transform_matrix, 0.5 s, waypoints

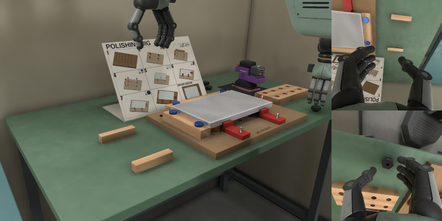R 332 -368 53, 0 0 -100, -44 90 0, 47, tips 0 -34 145, 23 32 146, 0 32 147, -23 32 147. L 381 332 304, 0 0 -100, -19 98 0, 54, tips 0 37 145, 23 -35 146, 0 -35 146, -23 -35 146. Base. Camera -336 654 405, 83 -43 -36, -45 -89 0
right matrix: -0.896 -0.443 0.003 0.332 -0.443 0.896 -0.001 -0.368 -0.002 -0.002 -1.000 0.053; gripper: 0.047; thumb: 0.000 -0.034 0.145; index: 0.023 0.032 0.146; middle: 0.000 0.032 0.147; ring: -0.023 0.032 0.147
left matrix: -0.982 -0.189 0.001 0.381 -0.189 0.982 -0.001 0.332 -0.001 -0.001 -1.000 0.304; gripper: 0.054; thumb: 0.000 0.037 0.145; index: 0.023 -0.035 0.146; middle: 0.000 -0.035 0.146; ring: -0.023 -0.035 0.146
base: 0.000 0.000 0.000

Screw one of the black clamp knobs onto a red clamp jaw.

right matrix: -0.849 -0.529 0.006 0.331 -0.529 0.849 -0.004 -0.367 -0.003 -0.006 -1.000 0.016; gripper: 0.048
left matrix: -0.982 -0.189 0.002 0.381 -0.189 0.982 -0.001 0.332 -0.001 -0.001 -1.000 0.304; index: 0.023 -0.036 0.146; middle: 0.000 -0.034 0.146
